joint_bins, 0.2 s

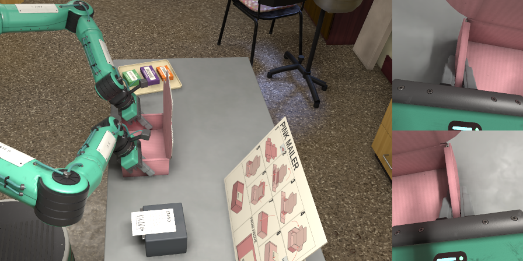R joints 84 39 -109 113 39 -69 93, 612 -160 823, 57 -3 -82, -6 -100 0, 9. L joints 76 28 -98 105 38 -73 84, 634 59 826, 58 -4 -81, -8 -100 0, 9. Torso joints 597. Base. Camera 512 -1129 1847, 18 73 -66, 98 -20 5

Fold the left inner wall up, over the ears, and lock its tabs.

128 128 128 128 127 129 128 45 128 128 128 128 128 127 128 57 128 128 128 128
